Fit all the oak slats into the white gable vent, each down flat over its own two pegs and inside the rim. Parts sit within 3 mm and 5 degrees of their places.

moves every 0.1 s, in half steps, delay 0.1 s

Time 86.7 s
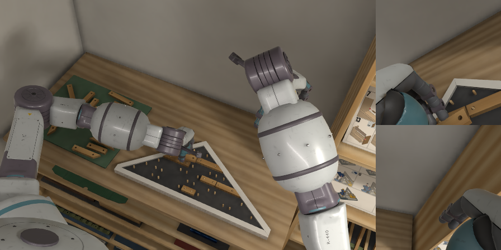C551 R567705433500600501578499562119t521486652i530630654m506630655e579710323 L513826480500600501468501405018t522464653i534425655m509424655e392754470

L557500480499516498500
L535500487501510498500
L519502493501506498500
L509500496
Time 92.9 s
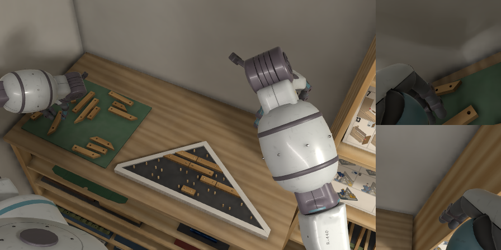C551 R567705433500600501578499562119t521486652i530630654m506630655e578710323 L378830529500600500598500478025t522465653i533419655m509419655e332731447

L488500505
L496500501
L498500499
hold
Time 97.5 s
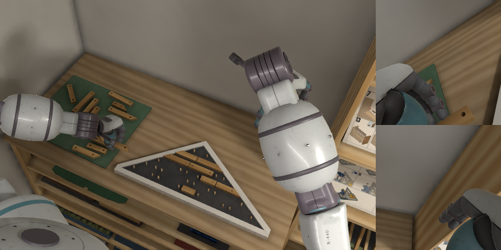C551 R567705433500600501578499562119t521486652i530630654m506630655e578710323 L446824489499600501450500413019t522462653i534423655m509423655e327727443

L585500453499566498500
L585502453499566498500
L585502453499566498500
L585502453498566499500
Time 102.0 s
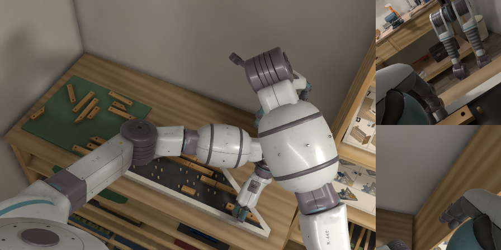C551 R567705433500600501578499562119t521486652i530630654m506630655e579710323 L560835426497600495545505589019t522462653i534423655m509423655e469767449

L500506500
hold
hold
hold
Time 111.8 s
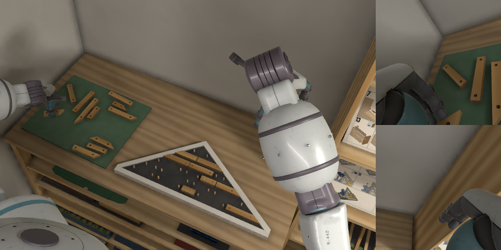C551 R567705433500600501578500562119t521486652i530630654m506630655e578710323 L377825529499600500506500400018t522463653i533424655m509423654e310719424

L561500467499562498500
L558502468499564498500
L556500468499564498500
L554500471499560498500e510484509
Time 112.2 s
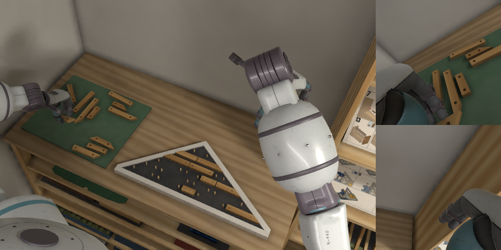C551 R567705433500600501578499562119t521486652i530630654m506630655e578710323 L390824522499600501460500408018t522463653i533424655m509423654e311715424

L549500472497554497500e513488514
L549500474497552497500e514492516
L546500475499550498500
L546504475498550499500
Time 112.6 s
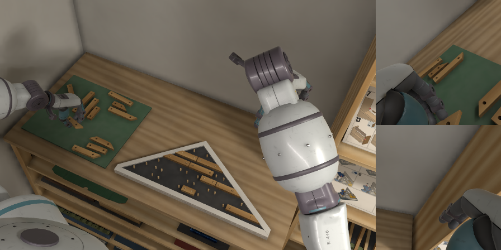C551 R567705433500600501578499562119t521486652i530630654m506630655e578710323 L400824516500600501428500430018t522463653i533424655m509423654e313714427

L551502472498554499500
L558500470499560498500
L560500469497564497500
L560502469496564499500
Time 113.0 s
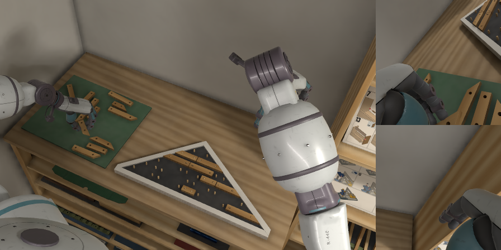C551 R567705433500600501578499562119t521486652i530630654m506630655e578710323 L412824510500600501406500467018t522463653i533424655m509423654e315721430

L561502467496564499500
L561502467498564499500
L561500467498564499500
L558500468498562499500
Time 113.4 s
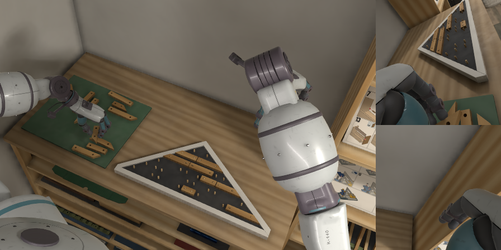C551 R567705433500600501578499562119t521486652i530630654m506630655e578710323 L424824503500600501401500513018t522463653i533424655m509423654e323728439

L558502468496562499500
L560504469498564501500
L561504467498564501500
L560504469498564501500
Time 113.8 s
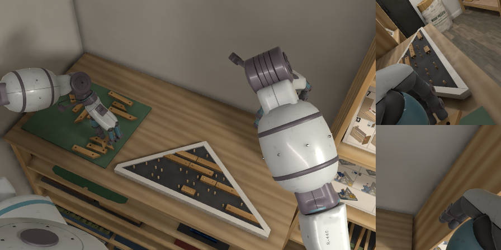C551 R567705433500600501578499562119t521486652i530630654m506630655e578710323 L437825496501600501417500556018t522463653i533424655m509423654e335733449

L561504467498564501500
L561504467498562501500
L561502467498562501500
L560504469498564501500
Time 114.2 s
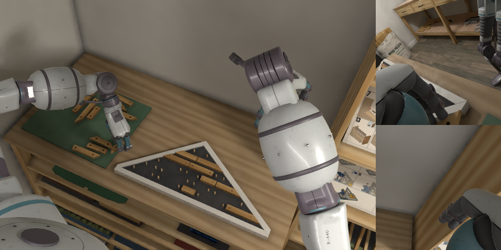C551 R567705433500600501578499562119t521486652i530630654m506630655e578710323 L449825489501600500452501587018t522463653i533424655m509423654e350739459

L560504469499564502500e587518538
L561504467499562502500
L560502469499562502500
L558502468499562502500
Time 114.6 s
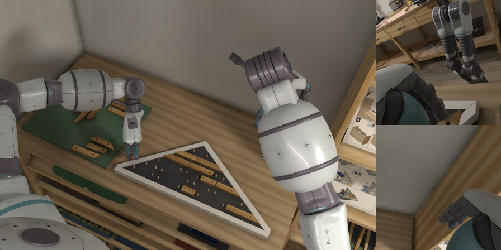C551 R567705433500600501578499562119t521486652i530630654m506630655e579710323 L462826482500600499496501600018t522463653i533424655m509423654e368743466

L554502469499558502500e583506521
L547502473500550500500e574500516
L537500479500538500500e557500511
L525502484499528502500
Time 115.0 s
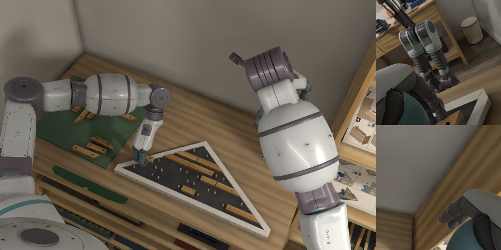C551 R567705433500600501578499562119t521486652i530630654m506630655e578710323 L472826477500600500533500594018t522463653i533424655m509423654e384744470

L517500490499520502500
L512498495500512500500
L505500497
L501500498500502500500
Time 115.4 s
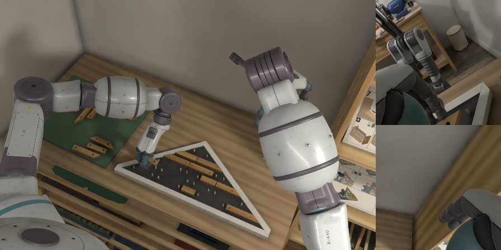C551 R567705433500600501578499562119t521486652i530630654m506630655e578710323 L475826475499600499543501591018t522463653i533424655m509423654e388745471

hold
hold
hold
L503504503
L505508505
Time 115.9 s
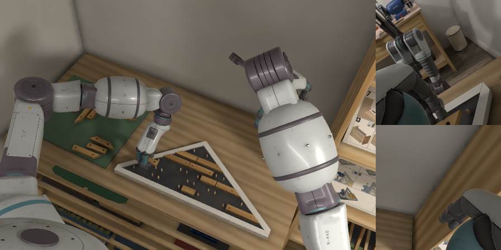C551 R567705433500600501578499562119t521486652i530630654m506630655e578710323 L475826475500600499543501590018t522463653i533424655m509423654e388745471

L505512505502500499500
L505516505
L503522505
L501526502
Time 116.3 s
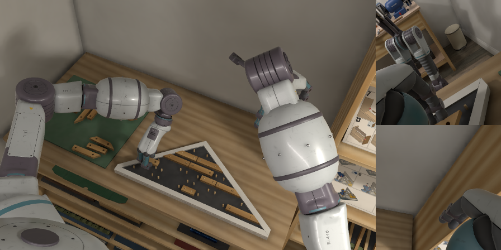C551 R567705433500600501578499562119t521486652i530630654m506630655e578710323 L476829476500600500543500590018t522463653i533424655m509423654e389746471

L500522500
L498514499
L498510499
L500510500
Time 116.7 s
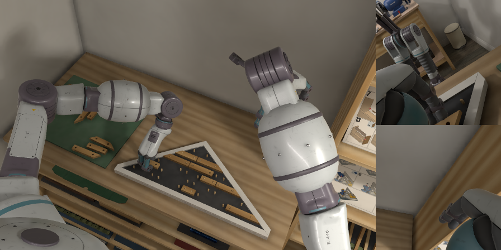C551 R567705433500600501578499562119t521486652i530630654m506630655e578710323 L476833477500600500543500590018t522463653i533424655m509423654e390748471

L500512500t499495499
L500512500
L500512500
L500508500
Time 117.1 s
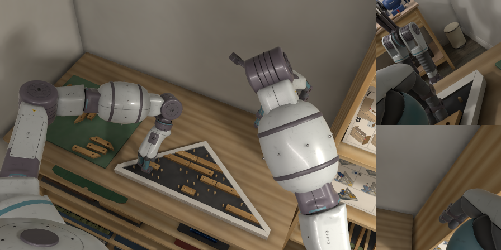C551 R567705433500600501578499562119t521486652i530630654m506630655e578710323 L476836477500600501543500590018t521462653i533424655m510423654e391749471

hold
hold
hold
Lt500498500i500501500m500501500
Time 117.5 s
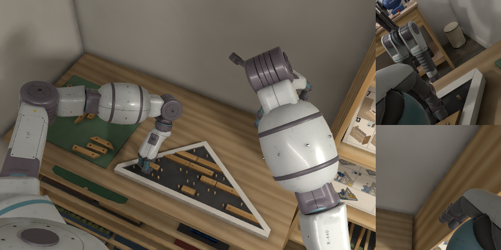C551 R567705433500600501578499562119t521486652i530630654m506630655e578710323 L476837477500600501543499590018t521462653i533424655m510423654e391749471

L500498500t500499500i500501500m500501500
Lt500501500i500499500m500499500
L500496500
L500490500t500501500i500498500m500498500
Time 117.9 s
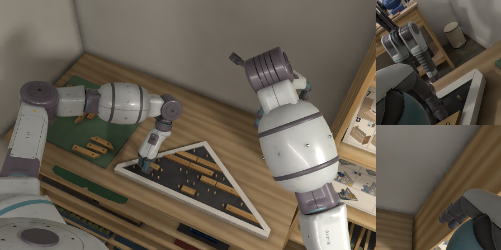C551 R567705433500600501578499562119t521486652i530630654m506630655e578710323 L476836477500600501543499590020t521464654i534423655m510422655e391749471

L500484500t500501500i500498500
L500472500t500502500i500497500m500497500e498484501
L500462500t500501500m500498500e495480503
L498462508500494500500
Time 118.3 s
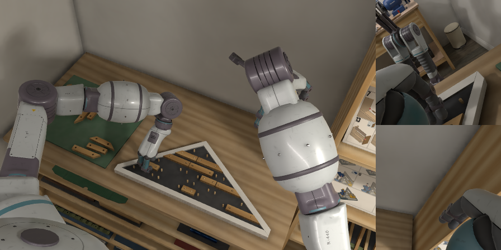C551 R567705433500600501578499562119t521486652i530630654m506630655e578710323 L476833477500600500543500590024t521465654i534421655m510420655e390747471

L491474516499484502500
L487480534500470500500t501500500
L481486547500458500500
L472492557500448500500
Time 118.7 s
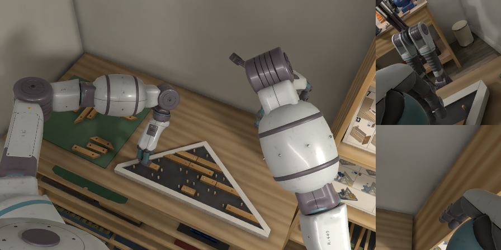C551 R567705433500600501578499562119t521486652i530630654m506630655e579710323 L474826480500600501532499595025t521465654i534419655m510419655e387745471

L470494562500442500500
L470496564500440500500e451488489
L470498564501438498500e455488490
L471498567502438499500e453490489
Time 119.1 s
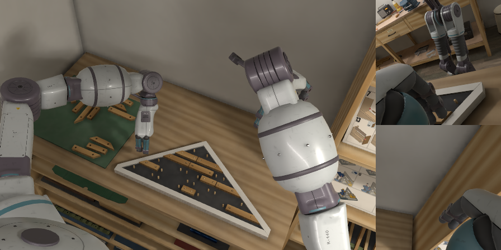C551 R567705433500600501578499562119t521486652i530630654m506630655e578710323 L467825495499600500486500599025t521465654i534419655m510419655e375743468

L469500566502440501500
L470502564500440500500
L471498567502438499500
L470498564502438499500
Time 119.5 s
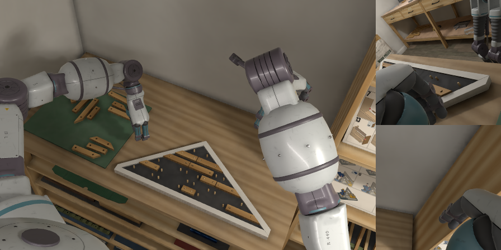C551 R567705433500600501578499562119t521486652i530630654m506630655e579710323 L461824509499600499443500582025t521465654i534419655m510419655e367742466

L470500562502440499500
L470500564502440499500
L472502565502438499500
L470502564502438499500e464486486
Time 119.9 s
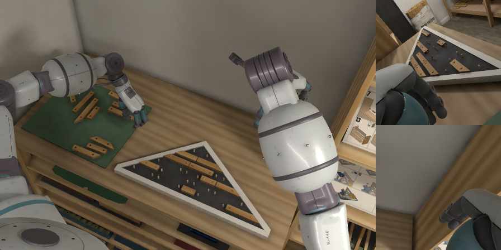C551 R567705433500600501578499562119t521486652i530630654m506630655e579710323 L455824523499600499413500549025t521465654i534419655m510419655e359741463

L470504564502440499500
L469504566502440499500
L470512562502438501500
L472512565504438501500
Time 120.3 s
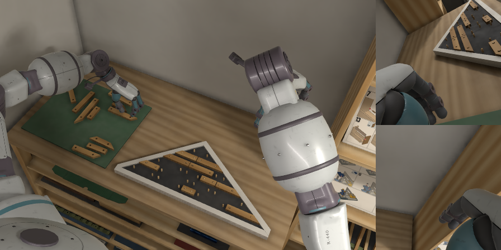C551 R567705433500600501578499562119t521486652i530630654m506630655e578710322 L449825535500600498401500512025t521465654i534419655m510419655e355739461

L472512565504440499500
L472514563504440499500
L472514563504438501500
L472512565504438501500
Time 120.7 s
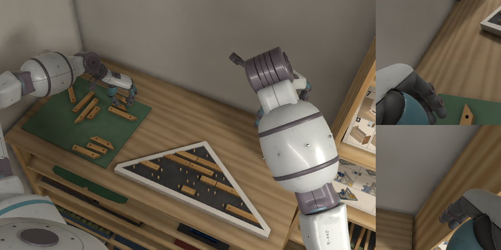C551 R567705433500600501578499562119t521486652i530630654m506630655e578710323 L442828551501600499408500461025t521465654i534419655m510419655e351739459

L472512563504440501500
L476510558504446501500
L481508549504454501500e512494508
L486504538504466501500
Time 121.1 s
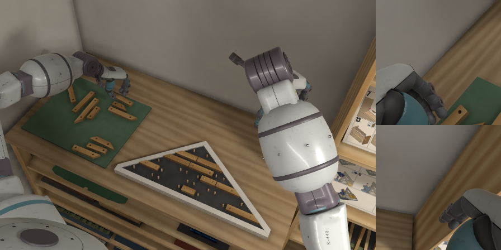C551 R567705433500600501578499562119t521486652i530630654m506630655e578710323 L436829564501600499432500427025t521465654i534419655m510419655e353739460

L490502528504474501500
L493502517502482501500
L497502510502490501500
L498500506501496502500
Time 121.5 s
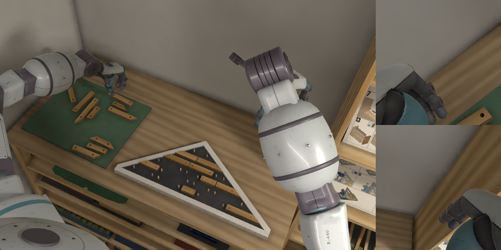C551 R567705433500600501578499562119t521486652i530630654m506630655e578710323 L434830569501600500445501416025t521465654i534419655m510419655e354739461

L499500502499498502500
hold
hold
L500500500
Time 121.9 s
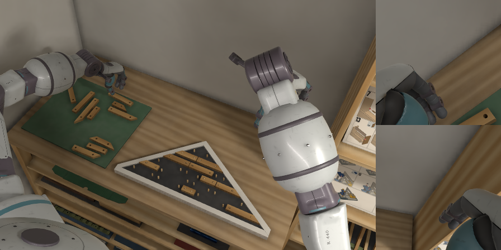C551 R567705433500600501578499562119t521486652i530630654m506630655e579710323 L433830570500600500447500415025t521465654i534419655m510419655e355739461

hold
L500502500
L500514500
L501526498
L501534498499502502500
L502534501
